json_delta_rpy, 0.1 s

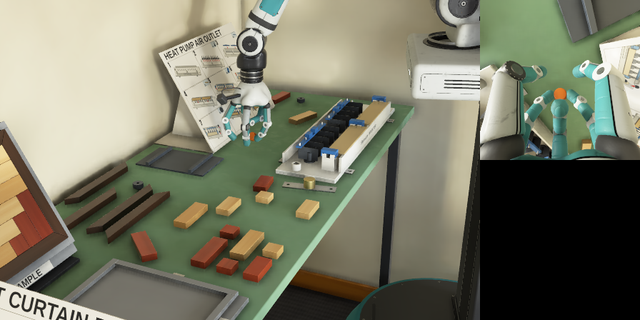R 559 52 57, 2 2 -100, -6 -100 -2, 41, tips 0 -47 146, 44 -15 146, 12 14 148, 12 -17 93, -17 -5 147. Base. Camera 259 1653 688, 19 -90 -40, -98 -19 -3

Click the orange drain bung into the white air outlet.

{"arm": {"position": {"x": 3.6, "y": -2.9, "z": 4.9}, "rotation": {"roll": 2.3, "pitch": -1.8, "yaw": 0.0}, "grip": 0.17}}
